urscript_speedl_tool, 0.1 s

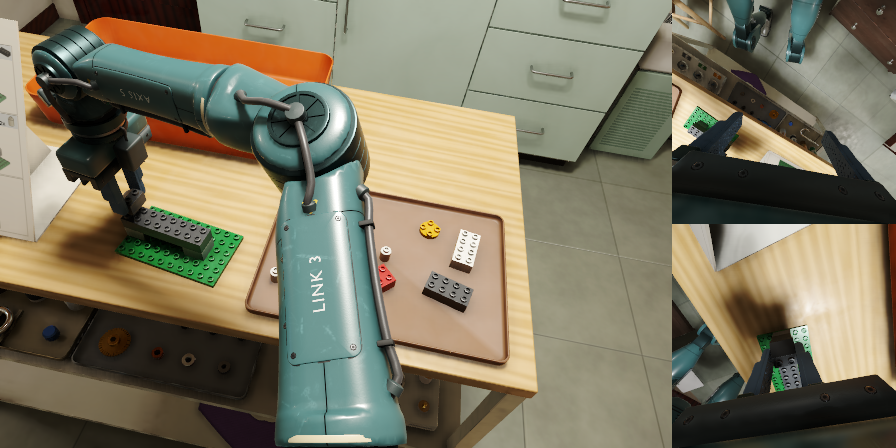R -257 511 449, 0 100 0, 33 0 94, 30. L -368 372 208, 0 100 0, -98 0 -19, 110. Base. Camera 589, 5 78 63, 100 -7 0

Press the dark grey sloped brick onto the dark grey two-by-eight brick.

speedl(in_tool([0.000, 0.000, 0.000, 0.00, 0.00, 0.00]), a=5) # right
rq_move(255) # right
speedl(in_tool([0.000, 0.000, 0.000, 0.00, 0.00, 0.00]), a=5) # left
rq_move(0) # left
set_base([0.000, 0.000, 0.00])
